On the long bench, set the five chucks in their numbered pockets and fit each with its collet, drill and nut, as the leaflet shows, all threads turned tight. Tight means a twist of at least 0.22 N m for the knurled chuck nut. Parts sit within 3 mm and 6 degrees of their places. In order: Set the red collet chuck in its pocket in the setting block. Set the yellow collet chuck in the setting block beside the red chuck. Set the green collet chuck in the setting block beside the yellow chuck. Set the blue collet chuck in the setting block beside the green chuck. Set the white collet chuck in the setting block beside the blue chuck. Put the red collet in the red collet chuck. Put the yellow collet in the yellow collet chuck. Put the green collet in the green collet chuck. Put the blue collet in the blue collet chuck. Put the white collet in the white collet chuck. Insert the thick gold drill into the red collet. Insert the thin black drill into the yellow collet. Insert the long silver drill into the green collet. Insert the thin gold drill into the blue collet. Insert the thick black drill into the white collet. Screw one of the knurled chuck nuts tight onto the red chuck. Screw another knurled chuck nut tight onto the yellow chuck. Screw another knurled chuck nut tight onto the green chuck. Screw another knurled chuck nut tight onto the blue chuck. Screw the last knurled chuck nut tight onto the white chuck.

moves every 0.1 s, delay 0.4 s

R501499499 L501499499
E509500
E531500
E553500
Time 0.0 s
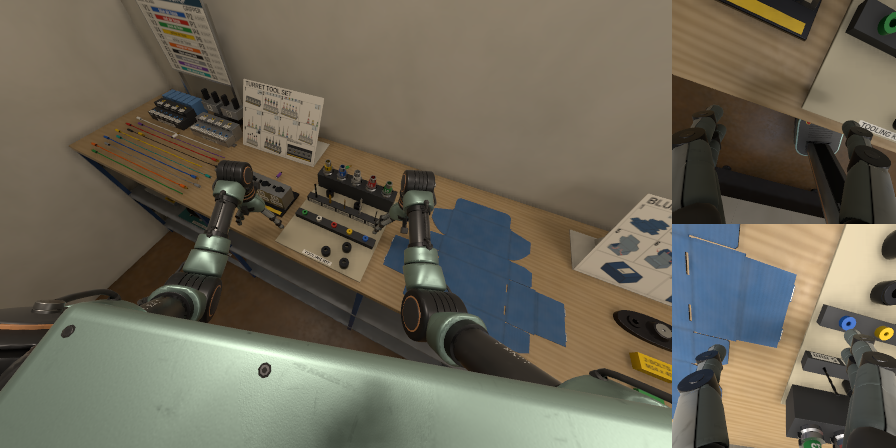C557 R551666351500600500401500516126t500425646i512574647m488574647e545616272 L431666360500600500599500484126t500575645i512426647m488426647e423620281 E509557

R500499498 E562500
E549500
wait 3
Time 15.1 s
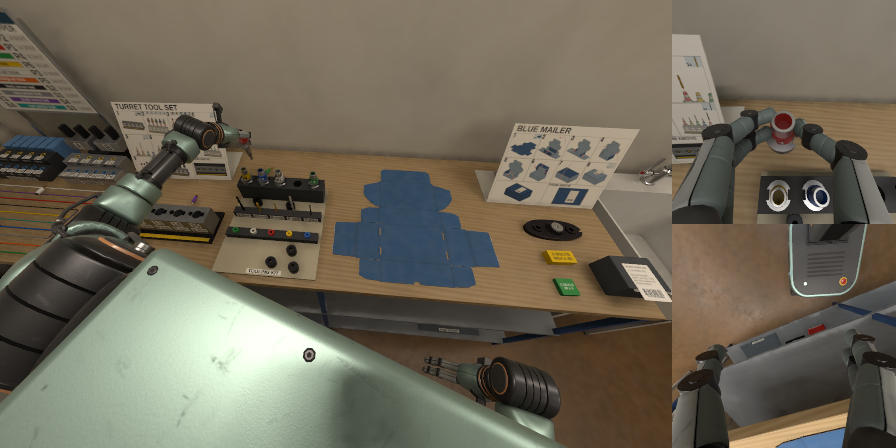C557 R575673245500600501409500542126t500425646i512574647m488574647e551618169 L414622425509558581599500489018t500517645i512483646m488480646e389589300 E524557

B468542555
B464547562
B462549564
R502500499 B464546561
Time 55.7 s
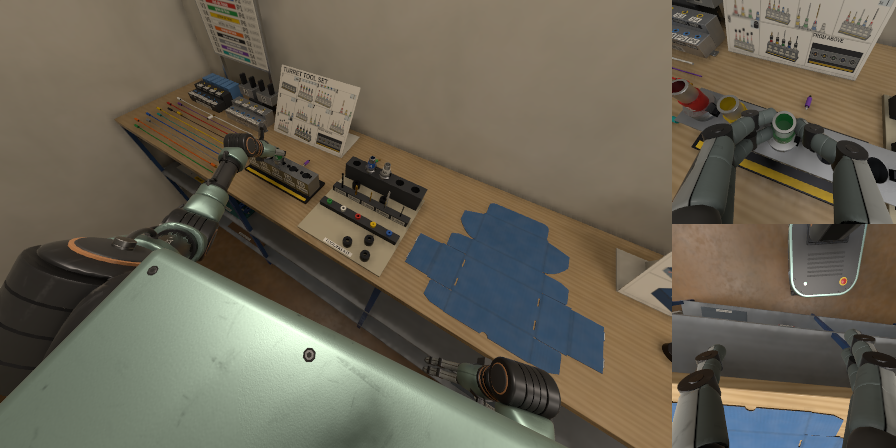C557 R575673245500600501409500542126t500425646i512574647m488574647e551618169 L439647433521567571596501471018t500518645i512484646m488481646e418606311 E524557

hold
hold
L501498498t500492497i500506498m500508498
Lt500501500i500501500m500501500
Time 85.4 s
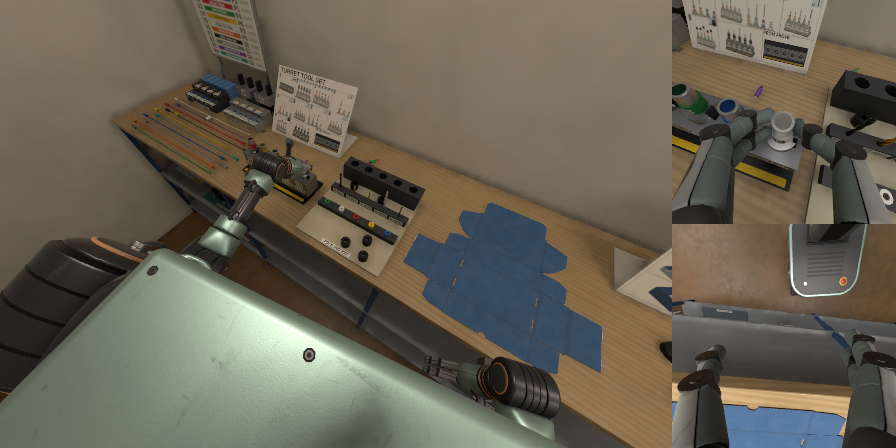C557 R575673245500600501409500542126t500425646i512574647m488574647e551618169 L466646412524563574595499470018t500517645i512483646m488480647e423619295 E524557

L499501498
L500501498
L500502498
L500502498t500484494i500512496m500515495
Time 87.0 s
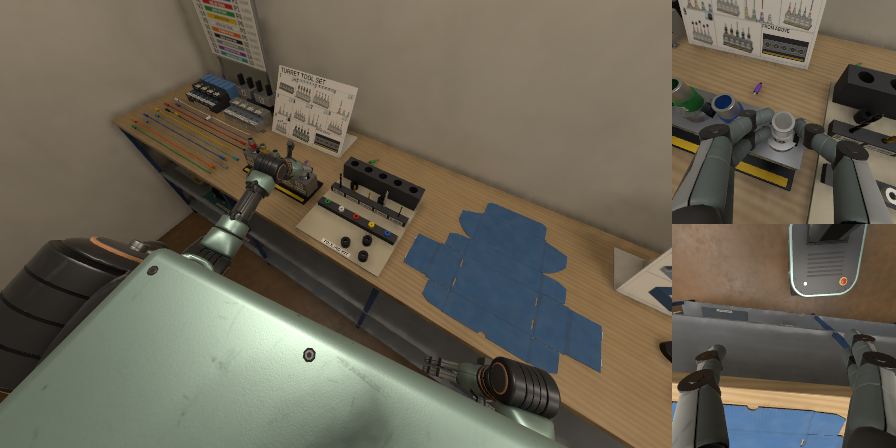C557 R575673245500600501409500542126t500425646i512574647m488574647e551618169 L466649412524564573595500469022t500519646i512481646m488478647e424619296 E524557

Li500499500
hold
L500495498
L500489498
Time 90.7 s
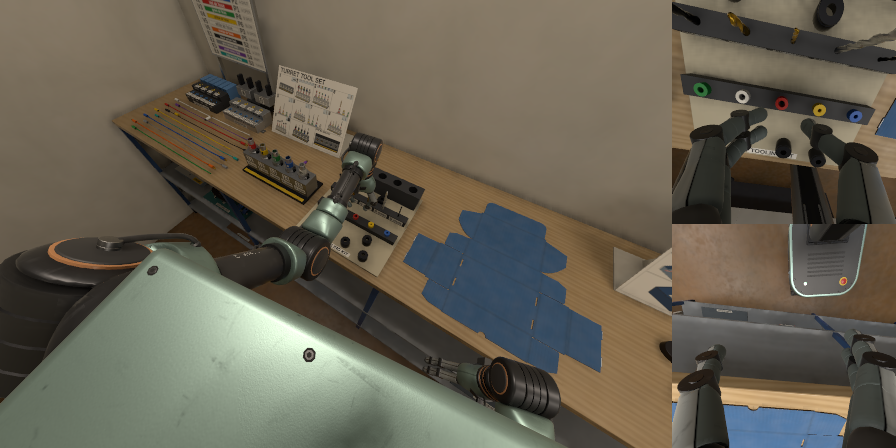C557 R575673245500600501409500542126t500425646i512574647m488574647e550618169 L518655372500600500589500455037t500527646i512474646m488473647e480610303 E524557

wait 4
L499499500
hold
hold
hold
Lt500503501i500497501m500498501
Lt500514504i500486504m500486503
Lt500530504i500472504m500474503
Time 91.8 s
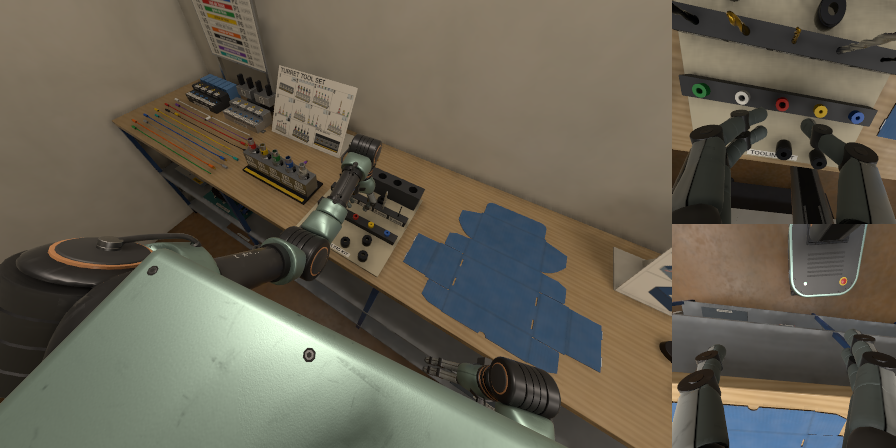C557 R575673245500600501409500542126t500425646i512574647m488574647e550618169 L518656372500600500589500455037t500527646i512474646m488473647e480610303 E524557

Lt500541499i500460499m500462499
Lt500532496i500470497m500466497
Li500480496m500478496
Lt500508497
hold
Lt500501499
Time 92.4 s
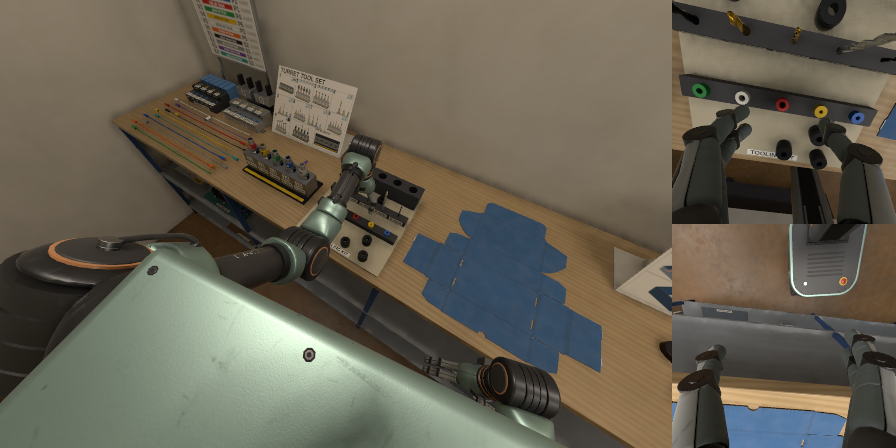C557 R575673245500600501409500542126t500425646i512574647m488574647e550618169 L518656372500600500589500455092t500557650i512446651m488448650e480610303 E524557

Lt500491500i500508500m500508500
L499498499t500487500i500511500m500512500
Lt500488500i500510500m500511500
L499498499t500492499i500510499m500510499
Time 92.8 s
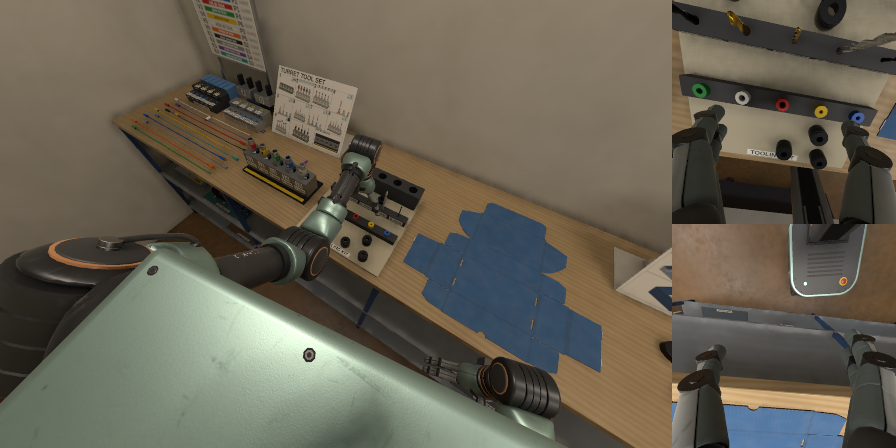C557 R575673245500600501409500542126t500425646i512574647m488574647e550618169 L518656372500600500589500455126t500575646i512427647m488427647e480610303 E524557

Lt500494500i500510500m500511500
Lt500495500i500510500m500511500
Lt500494500i500511500m500512500
Lt500493500i500511498m500512496
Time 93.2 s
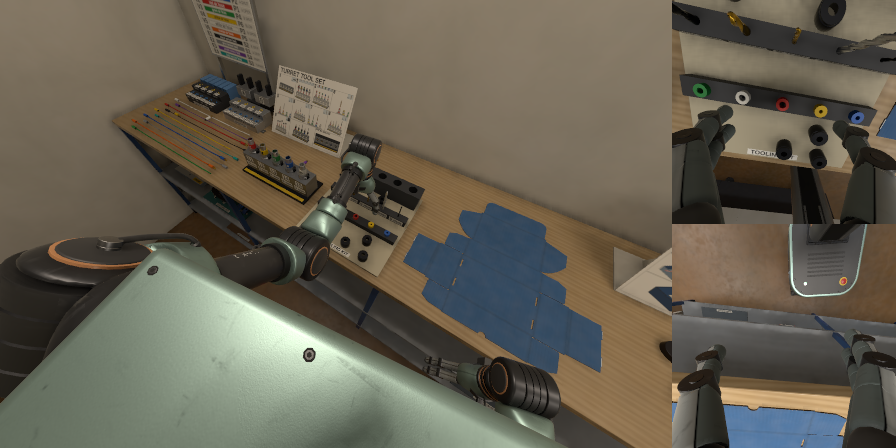C557 R575673245500600501409500542126t500425646i512574647m488574647e550618169 L518655372500600500589500455108t500563646i512437647m488438647e480610303 E524557

Lt500492500i500511493m500512491
Lt500492500i500512487m500513485
Lt500492496i500512486m500511488
Lt500491493i500510491m500510493
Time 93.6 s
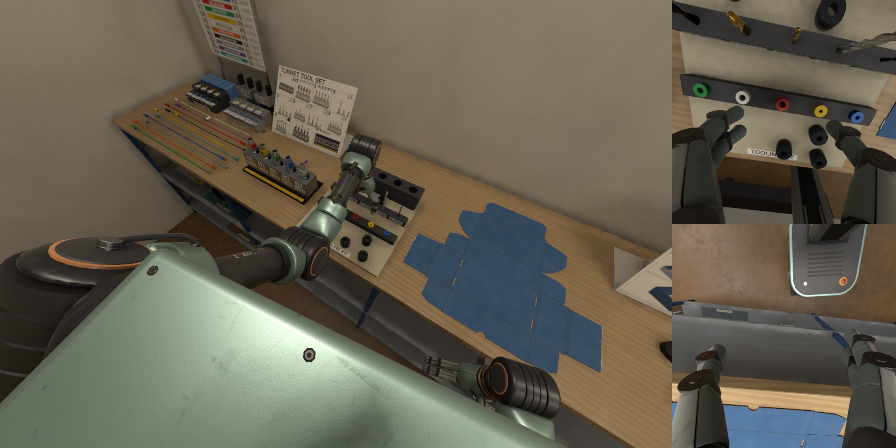C557 R575673245500600501409500542126t500425646i512574647m488574647e550618169 L518655372500600500589500455088t500555646i512450647m488451647e480610303 E524557

Lt500491490i500510496m500509498
Lt500488488i500508499m500506500
Lt500490491m500504500
Lt500492495
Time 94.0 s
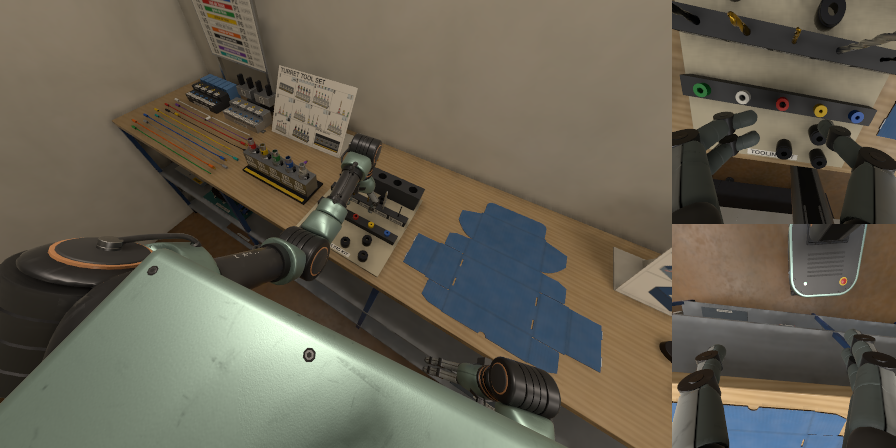C557 R575673245500600501409500542126t500425646i512574647m488574647e550618169 L518655372500600500589500455060t500545645i512467635m488469633e480610303 E524557

Lt500495498
Lt500495500
Lt500496500
L499503500t500497500
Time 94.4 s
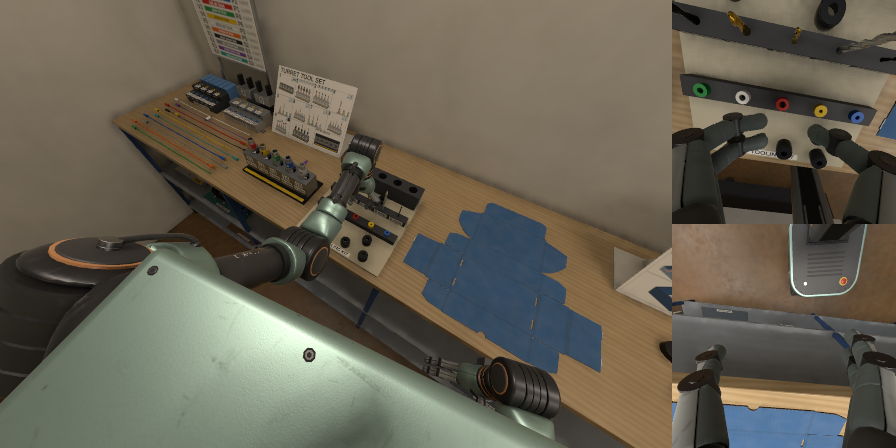C557 R575673245500600501409500542126t500425646i512574647m488574647e550618169 L518655372500600500589500455037t500531631i512477631m488477631e480610303 E524557

L499508500
L499518500
L499527499
L499531499
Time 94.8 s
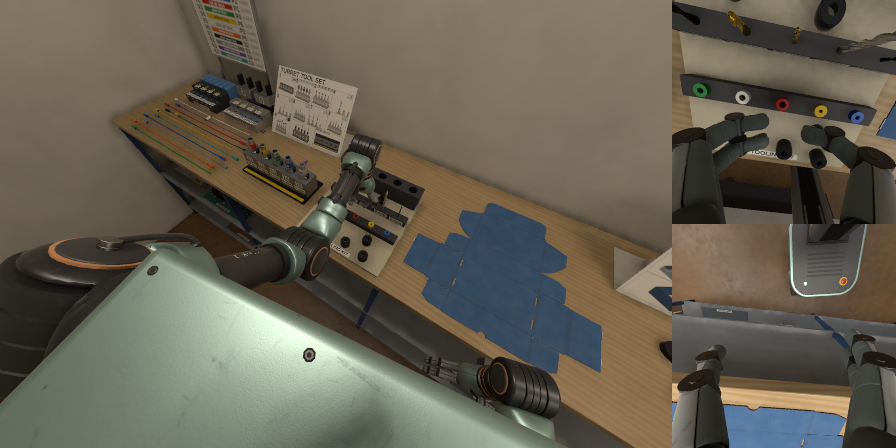C557 R575673245500600501409500542126t500425646i512574647m488574647e550618169 L518655372500600500589500455030t500525630i512478631m488478631e480610303 E524557

L499529499
L499525499
L499520499
L500513499
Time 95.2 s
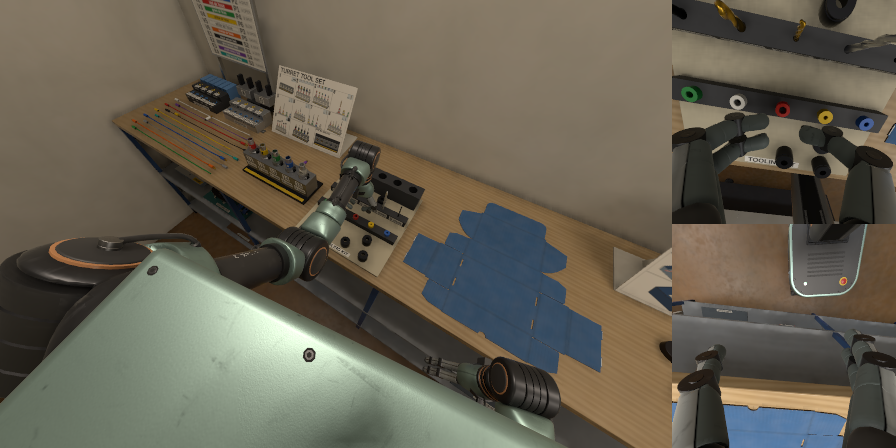C557 R575673245500600501409500542126t500425646i512574647m488574647e550618169 L518663372500600500589500455029t500523630i512478631m488478631e479610303 E524557

L500508499
L500503500
hold
hold
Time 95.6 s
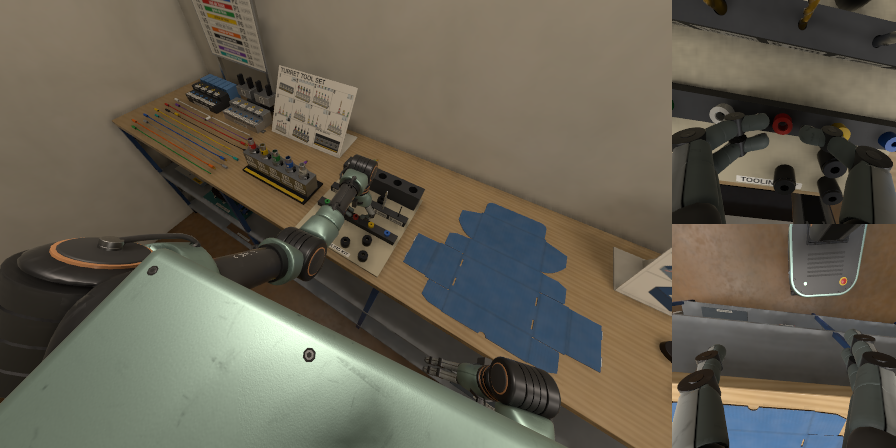C557 R575673245500600501409500542126t500425646i512574647m488574647e550618169 L517674372500600500589500455029t500523630i512478631m488478631e478610303 E524557

L499499499
hold
hold
hold
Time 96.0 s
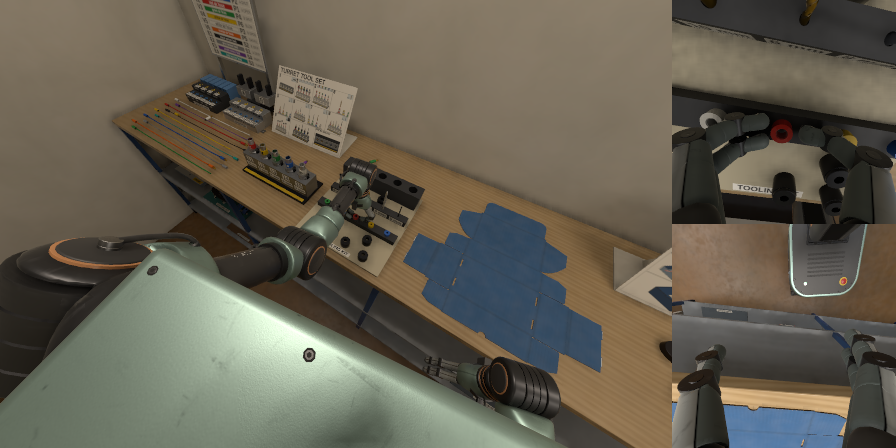C557 R575673245500600501409500542126t500425646i512574647m488574647e550618169 L518676372500600500589500455029t500523630i512478631m488478631e478610304 E524557

L499498499
L499498499499501499500
hold
L498499500500500500500
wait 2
Lt500497500i500504500m500505500
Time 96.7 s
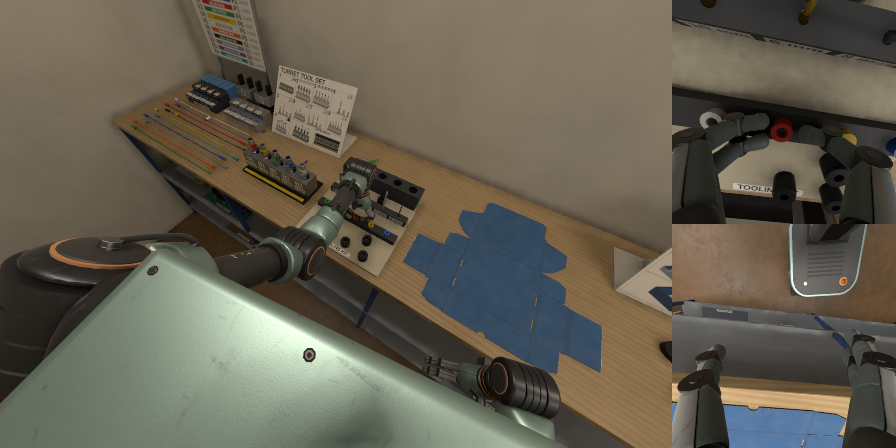C557 R575673245500600501409500542126t500425646i512574647m488574647e550618169 L517676372501600500589499454029t500523630i512478631m488478631e478610303 E524557

Lt500496500i500505500
Lt500496500i500505500m500505500
Lt500497500i500505500m500505500
Lt500497500i500505500m500505500
Lt500497500i500505500m500505500
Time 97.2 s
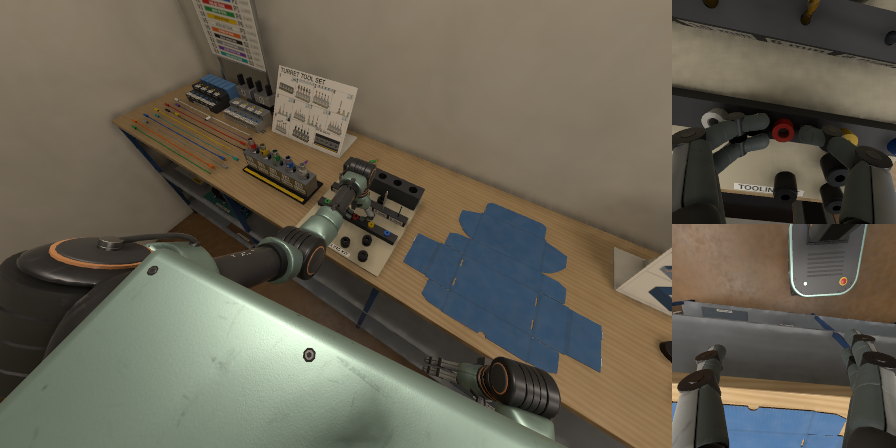C557 R575673245500600501409500542126t500425646i512574647m488574647e550618169 L517676373500600500589500455027t500523630i512478631m488479631e478610304 E524557

Lt500496500i500505500m500505500
Lt500500499i500501499m500501499
L500499499t500499498i500502498m500502498
Lt500497498
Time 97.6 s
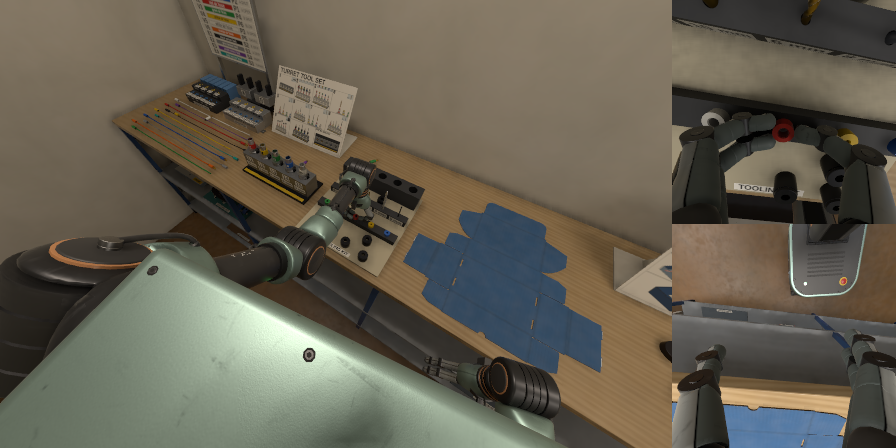C557 R575673245500600501409500542126t500425646i512574647m488574647e550618169 L517676373500600500589500455016t500518630i512485631m488485631e478610304 E524557

L500498499t500496498i500503499m500503499
L500492499
L499486499
L499484499
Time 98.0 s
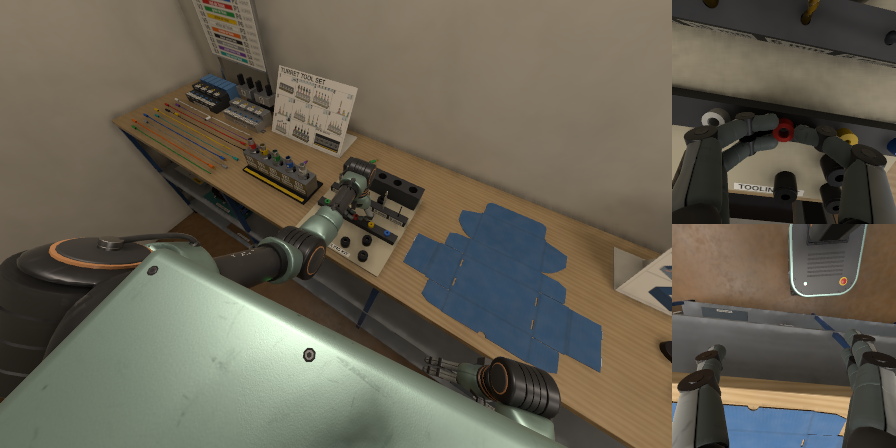C557 R575673245500600501409500542126t500425646i512574647m488574647e550618169 L517676372500600500589500455014t500518630i512487631m488487631e478610304 E524557

L499487499
L499490499
L498493500
L495493503
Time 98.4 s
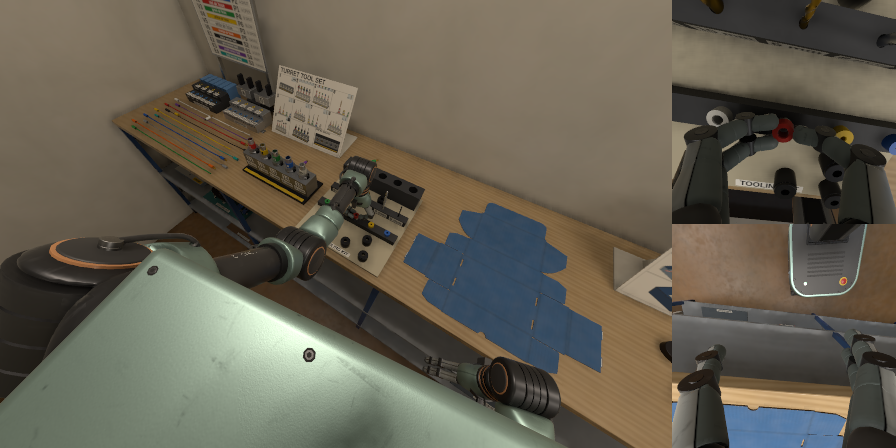C557 R575673245500600501409500542126t500425646i512574647m488574647e550618169 L517673372500600500589500455013t500517629i512487631m488487631e478610303 E524557

L491490507
L484483514
L476475521
L472469525
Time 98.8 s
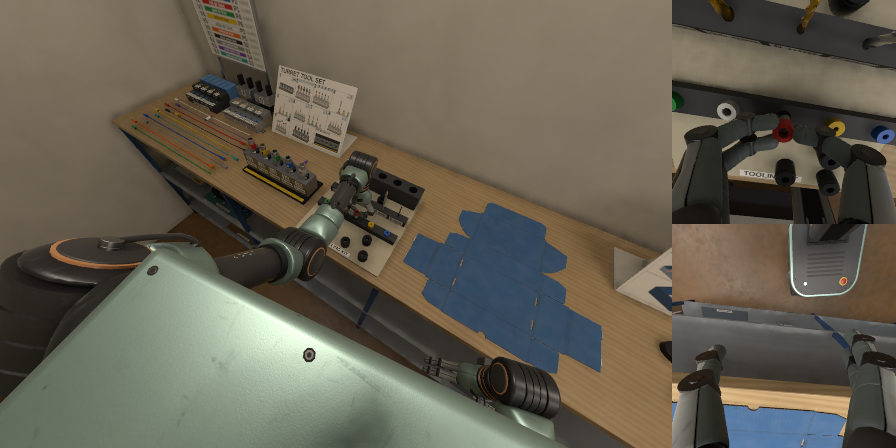C557 R575673245500600501409500542126t500425646i512574647m488574647e550618169 L517669373500600500589500455012t500517629i512487631m488487631e478611303 E524557

L468466528
L468466528
L468466528
L470466527
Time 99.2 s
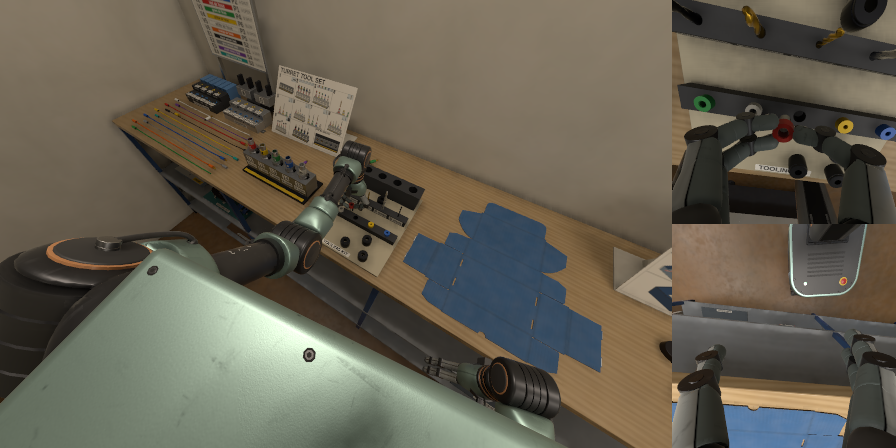C557 R575673245500600501409500542126t500425646i512574647m488574647e550618169 L511663378500600500589500455012t500517629i512487631m488487631e475609308 E524557

L471468526t500498500i500504498m500503498
L475473522500501500500
L480478517
L487484511
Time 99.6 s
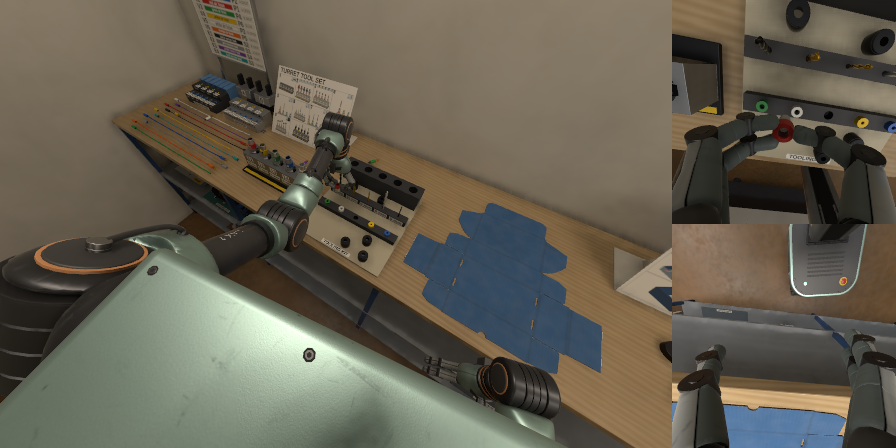C557 R575673245500600501409500542126t500425646i512574647m488574647e550618169 L498649390500600500589500455012t500517629i512487631m488487631e468603318 E524557

L492490506
L496494502
hold
hold
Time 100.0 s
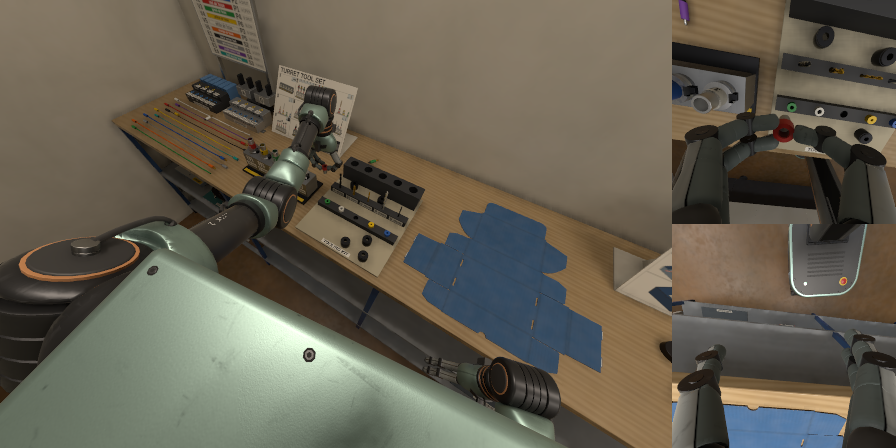C557 R575673245500600501409500542126t500425646i512574647m488574647e551618169 L488638400500600500589499454013t500517630i512487631m488488631e462594326 E524557

hold
hold
hold
hold
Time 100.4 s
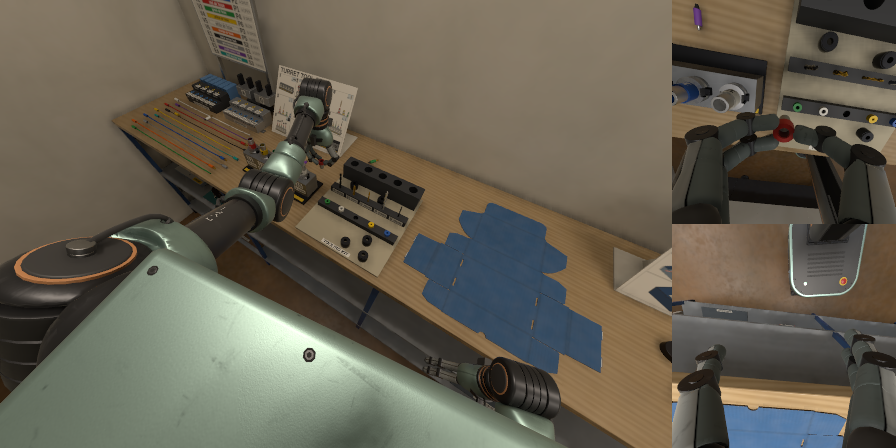C557 R575673245500600501409500542126t500425646i512574647m488574647e550618169 L486635402500600500589500454013t500517630i512487631m488488631e461592328 E524557

hold
B500502500
B501509500
B503520500
L497500500 B505532500
B507541501
B508549501
B509556501
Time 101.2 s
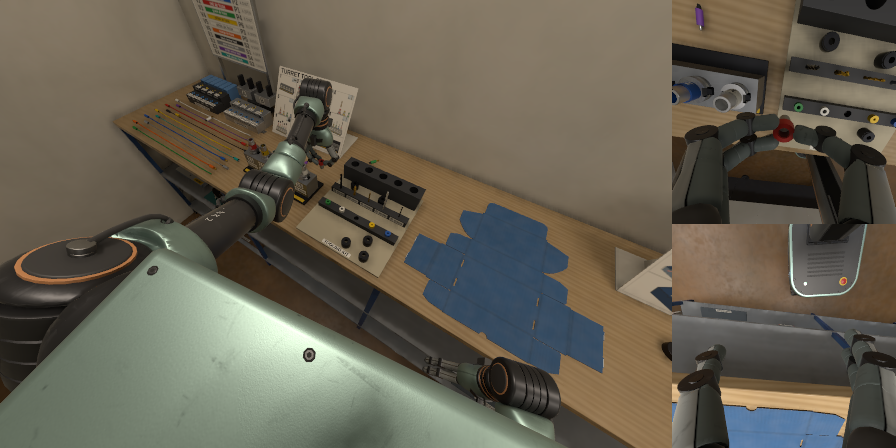C557 R575673246500600501409499542126t500425646i512574647m488574647e550618169 L485635402500600500589500454013t500517630i512487631m488488631e461592328 E524557

L500499499 B510562501
B510565501
B511569501
B510568501
